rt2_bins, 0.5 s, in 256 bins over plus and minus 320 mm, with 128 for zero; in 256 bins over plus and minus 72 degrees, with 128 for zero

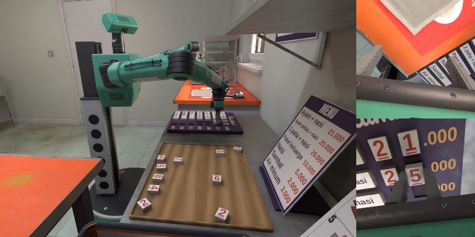R 620 -188 52, 0 0 -100, -13 -99 0, 27. L 520 242 254, 0 -1 -100, 56 -83 0, 110. Base. Camera 376 -1247 424, 2 95 -32, 100 -2 -2

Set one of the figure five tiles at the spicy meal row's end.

0 128 128 123 128 128 128 255 128 128 128 128 128 128 0 128 128 128
